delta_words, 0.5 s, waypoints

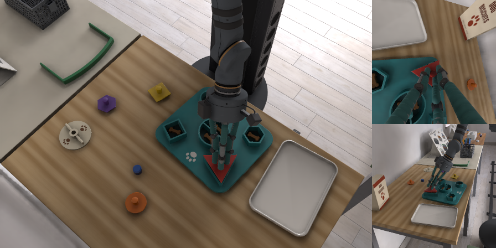R 72 919 379, -5 83 -56, -7 -56 -83, 20. Camera 996, -2 88 47, 100 2 0

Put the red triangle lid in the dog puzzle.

R down 13 tipaway 0 close 20
